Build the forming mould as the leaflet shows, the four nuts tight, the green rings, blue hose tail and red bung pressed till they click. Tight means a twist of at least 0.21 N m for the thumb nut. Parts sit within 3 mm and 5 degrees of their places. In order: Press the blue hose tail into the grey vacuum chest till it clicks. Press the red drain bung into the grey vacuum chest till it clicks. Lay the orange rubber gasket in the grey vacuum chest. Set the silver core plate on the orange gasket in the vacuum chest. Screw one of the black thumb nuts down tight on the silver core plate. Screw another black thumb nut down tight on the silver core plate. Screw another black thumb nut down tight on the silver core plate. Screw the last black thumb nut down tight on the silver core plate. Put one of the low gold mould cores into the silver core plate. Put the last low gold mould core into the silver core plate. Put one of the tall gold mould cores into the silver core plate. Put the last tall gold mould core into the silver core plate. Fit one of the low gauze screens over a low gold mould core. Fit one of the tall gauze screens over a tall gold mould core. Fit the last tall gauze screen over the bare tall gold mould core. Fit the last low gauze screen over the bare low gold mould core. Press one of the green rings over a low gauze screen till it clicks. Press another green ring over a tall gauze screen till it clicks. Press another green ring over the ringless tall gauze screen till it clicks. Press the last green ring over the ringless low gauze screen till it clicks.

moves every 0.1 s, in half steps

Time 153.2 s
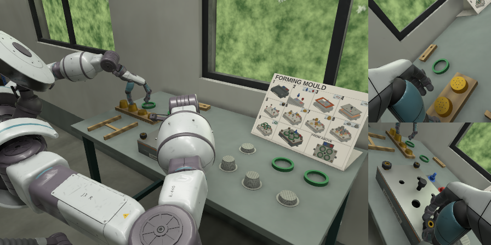C526 R497638474498600502519499598016t521539653i536574654m508576654e490601335 L436637603500600500410500457060t521482653i534402654m509402654e298602604

R500512500
R500512500
R500510500
R500508500
hold
R500500500i494479492
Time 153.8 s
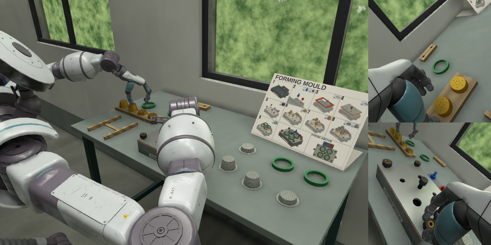C526 R497640474498600502519498598016t521539653i536574654m508576654e490601334 L436637603500600501410500457060t521482653i534402654m509402654e298602604

hold
hold
hold
hold
hold
R500500500500516500500
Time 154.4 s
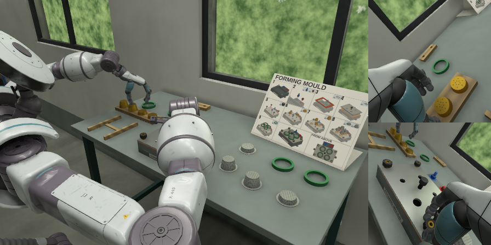C526 R497640474498600502519498598016t521539653i533576655m508576654e490601334 L436637603500600500410500457060t521482653i534402654m509402654e298602604

R500500500500532500500t504532488i497479492m501485493
R500500500500540500500t504530489i497480492m501486494
R500500500500536498500t503523493i497485495m500489496
R500500500500524498500t501508498i498495499m499496499
Rt500501500i499501500m499500500
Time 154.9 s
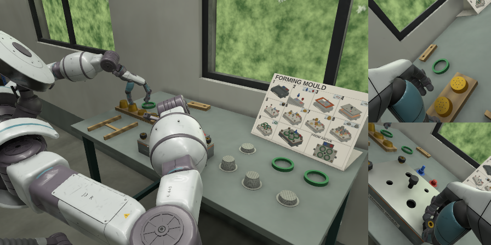C526 R497640474499600502545498589018t521538653i534576655m508576655e491601335 L436637603500600500410500457060t521482653i534402654m509402654e298602604

Rt500500499i499501500
Rt500500499i499501500m500501500
Rt500500499i499501499m500501499
Rt500498500i499502499m500503499
Rt500494500i499507499m500507499
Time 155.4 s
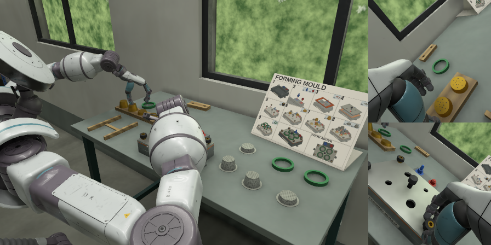C526 R497640474499600502546498589023t521536653i534579655m508579654e491601335 L436637603500600500410500457060t521482653i534402654m509402654e298602604

Rt500494501i499507500m501509500
Rt500497501m501505501
R500500502i501501500m501500500
R503500510498500500500i501499500m500498500
R506500517496500498500
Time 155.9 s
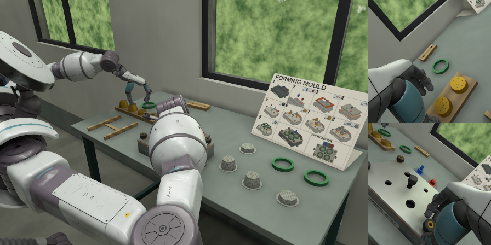C526 R498640474499600502546499589034t521531654i534585654m509585654e491601336 L436637603500600501410500457060t521482653i534402654m509402654e298602604

R497502526496498498500i500499500
R487502530
R490500535500498500500t502505499
R502500538500498500500t503509498
R518500534500496500500t502511498e517490530
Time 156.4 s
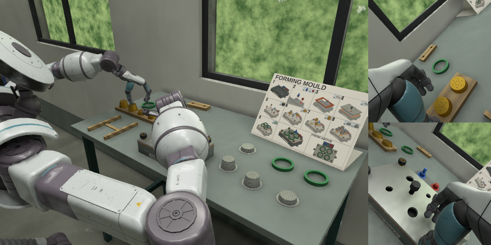C526 R496640481500600500544500590041t524523654i534584654m509584654e497601344 L436637603500600501410500457060t521482653i534402654m509402654e298602604

R533502525t498513497e510492519
R541500506t495511498
R539502488502496500500t492507498
R527502471t492501500
R516504462500496500500t493496501
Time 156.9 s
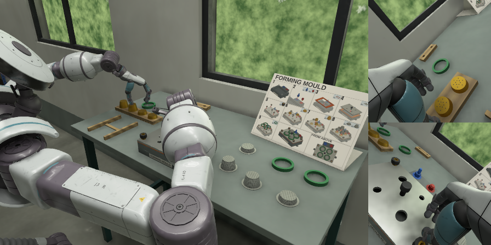C526 R504640483500600500542500591021t523543650i534584654m509584654e497600345 L436637603500600500410500457060t521482653i534402654m509402654e298602604

R496504462500496500500t495492502
R480504466500496500500t497489503
R467502477500496500500t500488503
R461502492t503490502
R463500510500498500500t506493501
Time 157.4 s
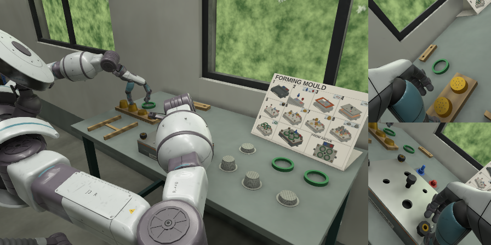C526 R500640476500600500540500592034t514530653i534584654m509584654e493601338 L436637603500600501410500457060t521482653i534402654m509402654e298602604

R469500526500496500500t507497501
R484500536t508501500
R498502538500498500500t507506500
R516502534500498500500t504509499
R529502523500496500500t500512499
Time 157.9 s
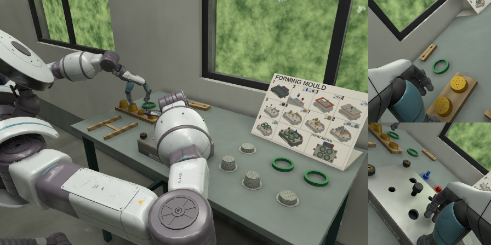C526 R497640483500600500538500593041t527523654i534584654m509584654e497601345 L436637603500600501410500457060t521482653i534402654m509402654e298602604

R537500508t496512498e502494502
R539500492t493509498
R533502474500496500500t490505499
R520504464500494500500t489498500
R502504460t491493501
